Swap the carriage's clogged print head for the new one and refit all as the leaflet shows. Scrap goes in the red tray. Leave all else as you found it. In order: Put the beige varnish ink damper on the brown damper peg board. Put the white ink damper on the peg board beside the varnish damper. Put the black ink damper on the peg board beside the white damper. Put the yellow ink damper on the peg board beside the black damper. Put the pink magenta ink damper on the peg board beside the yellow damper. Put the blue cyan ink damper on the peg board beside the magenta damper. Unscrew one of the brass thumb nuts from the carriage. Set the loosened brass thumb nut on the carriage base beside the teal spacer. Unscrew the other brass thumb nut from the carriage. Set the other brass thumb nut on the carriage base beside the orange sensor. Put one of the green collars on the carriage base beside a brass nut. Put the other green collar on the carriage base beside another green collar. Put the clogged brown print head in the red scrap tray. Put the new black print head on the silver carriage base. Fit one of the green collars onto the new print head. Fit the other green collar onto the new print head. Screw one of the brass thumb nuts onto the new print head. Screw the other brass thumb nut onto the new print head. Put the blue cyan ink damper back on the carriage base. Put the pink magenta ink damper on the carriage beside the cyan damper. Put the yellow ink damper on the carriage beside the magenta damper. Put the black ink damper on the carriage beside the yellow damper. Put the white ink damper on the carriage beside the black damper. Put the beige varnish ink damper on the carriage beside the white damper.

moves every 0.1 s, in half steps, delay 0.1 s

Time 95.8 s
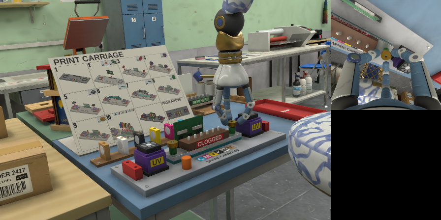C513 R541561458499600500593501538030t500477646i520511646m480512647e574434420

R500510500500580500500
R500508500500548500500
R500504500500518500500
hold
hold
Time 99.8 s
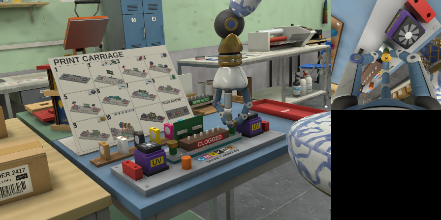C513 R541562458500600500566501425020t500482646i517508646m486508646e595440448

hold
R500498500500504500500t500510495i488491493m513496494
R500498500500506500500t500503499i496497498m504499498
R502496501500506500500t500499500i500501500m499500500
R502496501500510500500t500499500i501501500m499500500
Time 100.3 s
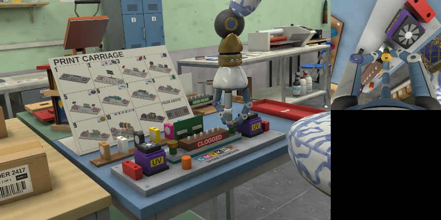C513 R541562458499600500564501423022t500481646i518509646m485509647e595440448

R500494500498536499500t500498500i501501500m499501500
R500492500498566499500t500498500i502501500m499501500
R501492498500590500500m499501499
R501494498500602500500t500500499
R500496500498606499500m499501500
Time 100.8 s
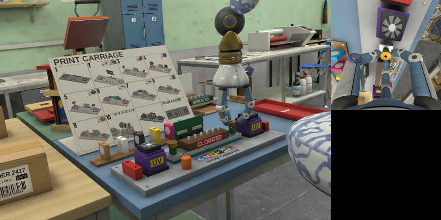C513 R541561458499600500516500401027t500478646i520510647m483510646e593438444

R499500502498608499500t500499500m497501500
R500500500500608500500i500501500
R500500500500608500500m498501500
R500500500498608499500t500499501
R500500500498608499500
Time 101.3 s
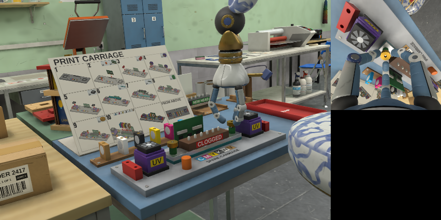C513 R541561458499600500419499441030t500478646i520511647m480511646e587435436

R500498500499608497500
R500498500501608498500
R500500500500606500500
R502500501500606500500
R502500501500608500500
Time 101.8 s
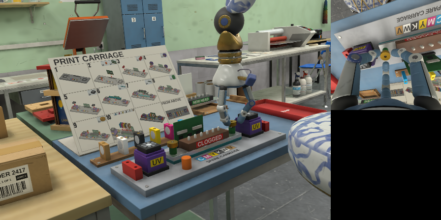C513 R541560458500600500407500536030t500477647i520511647m480511646e583434431

R500500500500608500500
R500500500500608500500
R500500500500606500500
R500500500500606500500
R500498500500606500500
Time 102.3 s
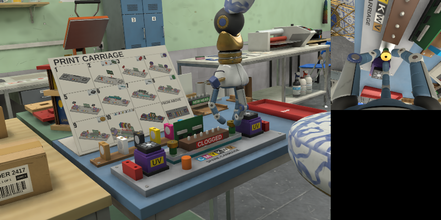C513 R541561458500600500479500598030t500477647i520511647m480511646e579434427

R500498500500608500500
R500500500500608500500
R500500500500608500500
R500500500500608500500
R500500500500606500500
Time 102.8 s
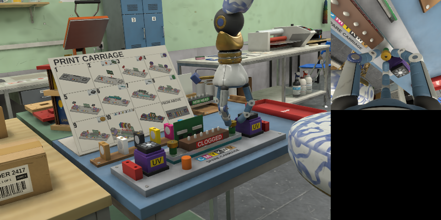C513 R541560458500600500571500570030t500477647i520511647m480511646e576434422

R500500500500604500500
R500506500500596500500
R502510501500582500500
R502508501500548500500
hold
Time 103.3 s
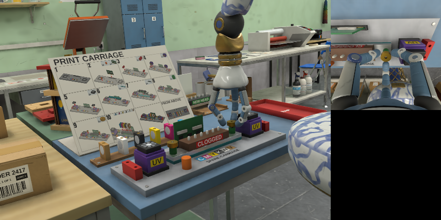C513 R541562458500600500600500503030t500477647i520511647m480511646e572435420

R500500500500502500500
hold
Rt500503500i497499500m502499501
R500500500500496500500t500505500i495498500m503498501
R500500500500494500500t500506500m504498500
R500500500500494500500t500503500i495497500m505497500
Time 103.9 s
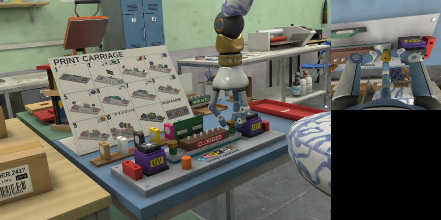C513 R541562458499600500600501501025t500480647i517510647m482510647e572435420

R501498498500490500500t500500499i500499500m505497500
R501500498500464500500t500505498i495497498m505497498
R500500500500432500500t500511495i488493493m511494493
R499500502500408500500t500515493i481489489m517492490
R500498500500398500500t500515493i482488488m518492489
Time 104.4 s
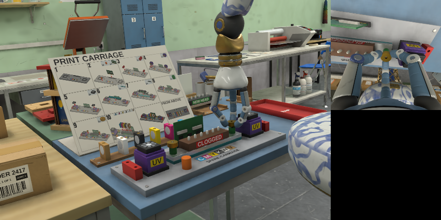C513 R541562458500600500593500537020t500483646i515510647m484508647e573435422

R500498500500392500500t500514494i483487489m518493490
R500498500500390500500
R500496500499390502500
R499498502499390502500i484487490
R498498499500390500500
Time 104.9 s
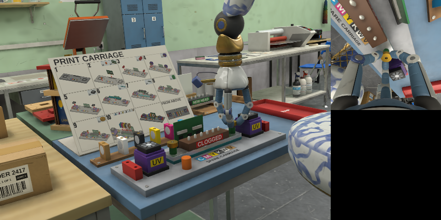C513 R541562458500600500529500596019t500484646i515510646m484507646e577434425

R498496499500392500500i483486489m519494490
R498496499500390500500
R498498499500388500500e521500523
R498498499500388500500
R498496499499390502500
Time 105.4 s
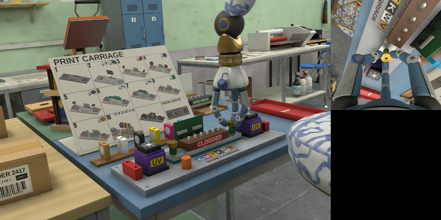C513 R541562458500600500433500575019t500484646i515510646m484508646e581435430

R496496499499390502500
R497496497500390500500
R497496497502390501500i484486489m519495490
R499496497502390501500
R499496497500388500500
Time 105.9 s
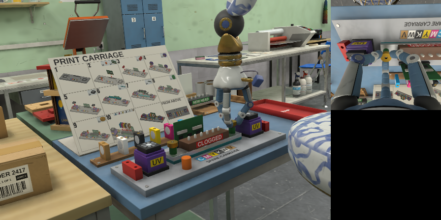C513 R541562458500600501404500473019t500483647i516509646m485508646e586435436

R499498497500390500500
R499500497500390500500
R500500496500390500500t500514493i481489489m515494492
R501500496500390500500
R501498496500390500500
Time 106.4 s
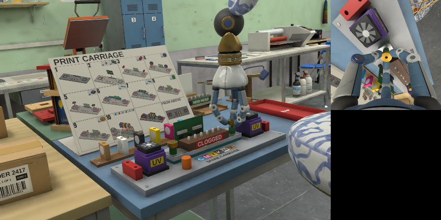C513 R540561458500600501473500404019t500483647i517508647m487509645e591437442

R501498498500390500500
R501500498500392500500
R501500498500400500500
R501500498500418500500
R500498500500452500500
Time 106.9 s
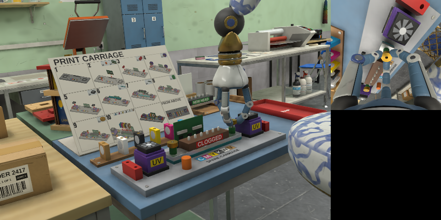C513 R540561458500600500558500418019t500483646i517508647m487509645e596440448

R500498500500484500500
hold
R500500500500500500500
Rt501513494i480489489m514493493
R502492501
R501482498
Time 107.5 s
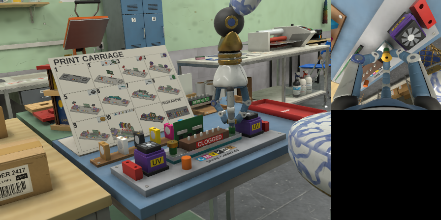C513 R540561458500600500574500433019t500483646i517509647m487509645e597441450

R499476497
R495474492500506500500
R484474468500532500500t501513493i480489488
R473478443500558500500t501513493
R464488426498580499500t501513493
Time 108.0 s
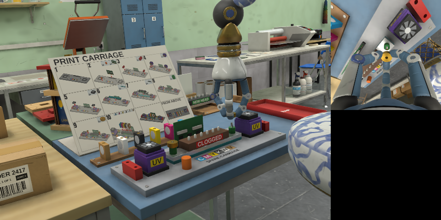C513 R538555453500600501563501422019t500484646i517509647m486509646e596436442

R463498424498592499500t501512494
R464512426498598499500t501512494i480488488
R466526432498598499500t501512494
R475550448498588499500t501512494
R483564466500570500500t501512494m514493492
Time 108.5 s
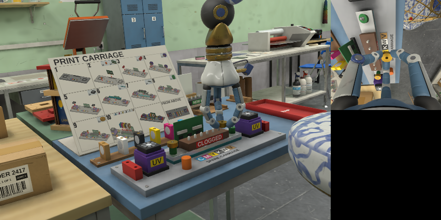C513 R529558434500600500483500401019t500484646i517510647m486509646e581436434

R492556482500540500500t501512494
R498538493t501512495
R500522500499502502500t501512495
R500512500t502512495i479488488m514493493
Rt502512494
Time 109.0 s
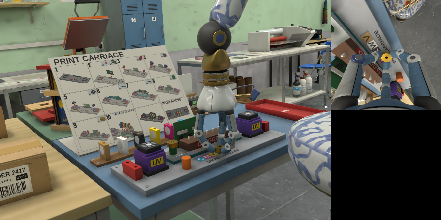C513 R527569431500600500459500409019t500484646i517510647m486509646e573440435

Rt502512494
Rt502512494
Rt502512494
Rt502512494
Rt502512494m514494493
Rt502512494
Rt502512495
Rt502512495
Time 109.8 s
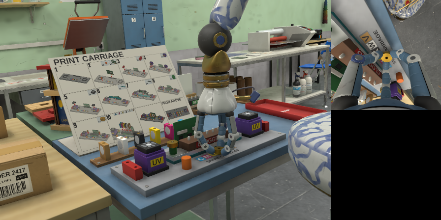C513 R527570431500600500459500409019t500484646i516510647m486509646e573440435

R500504500t502512494
R500508500t502512494
R500510500t502512494i480488487
R500510500t502512494
Rt502512494
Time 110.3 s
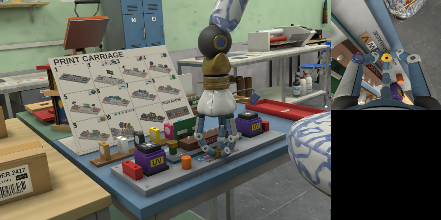C513 R527572431500600500459500409019t500484646i516510646m486509646e571441436

R500500500t502512494
Rt502512495
Rt502512495
Rt502512494m515495493
Rt502512494i480487488
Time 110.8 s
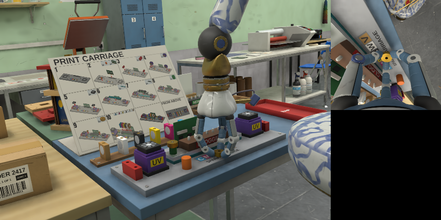C513 R527572431500600500459500409019t500484646i516510646m485509646e571441435

Rt502512494
Rt501510495i483489490m513495494
R500500500500502500500t501504499i492495497m505498498
Rt500499500i500501500m499500500
Rt500499500i501501500m499501500
Rt500498500i501501500m499501500
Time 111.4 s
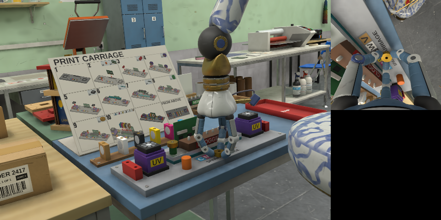C513 R527571431500600500458500409021t500483647i517511647m484510647e571441435

Rt500498500i502501500m499501500
R502500501t500495500i504502500m496502500
R502484501t500492500i506503500m494504500
R500466500500502500500t500492500i505502500m494503500
R496454500500524500500t500497500i501500500m497501500
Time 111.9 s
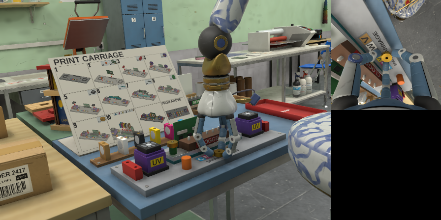C513 R527569431500600500458500409034t500476647i522514647m479512647e574439434

R492452499500556500500t500501500i499498500m500499500
R490460498500580500500t500504499i496497499m505497499
R490472498500592500500t500501500i499499500m501500500
R487482501498594499500
R485486501498596499500
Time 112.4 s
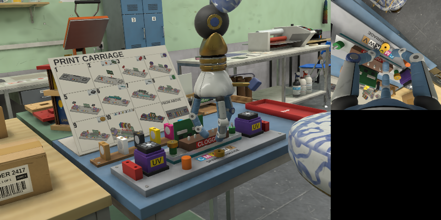C513 R525559431499600500413500451032t500476646i521512646m480512646e577435426

R483488500501596498500m499500500
R482490497501596498500
R482492497500598500500
R481494499500598500500
R481494499500598500500
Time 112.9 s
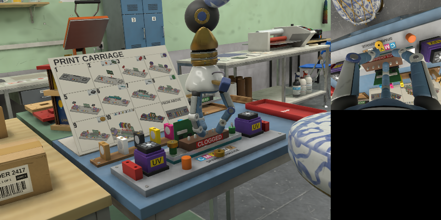C513 R521557430500600500404500528033t500475646i521512646m479512646e575434422

R479496499502598501500
R479498499502596501500
R479498499500596500500
R481498499500596500500
R481500499502596501500
